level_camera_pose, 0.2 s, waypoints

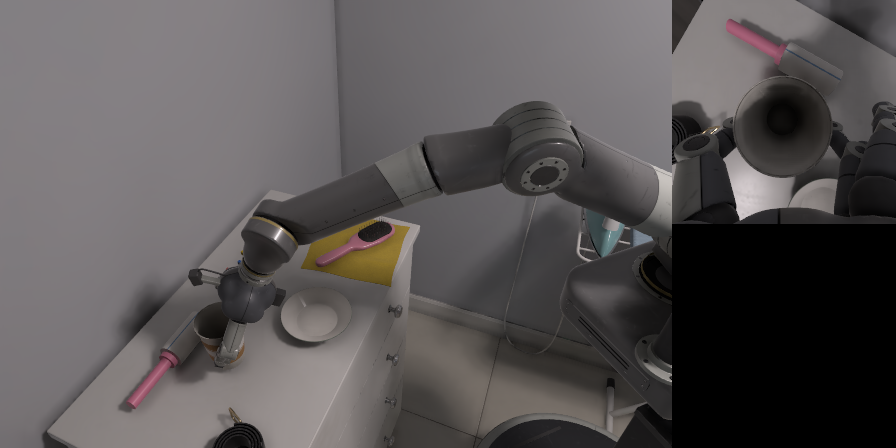R -240 750 595, -44 90 -1, -3 0 100, 71, tips 0 -50 175, 30 116 164, 0 44 178, -30 115 165. Camera 829, -3 63 77, 100 4 0
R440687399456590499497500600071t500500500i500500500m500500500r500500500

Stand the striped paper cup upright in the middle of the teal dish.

R444680401456590499498500600056t500502500i500499501m500497500
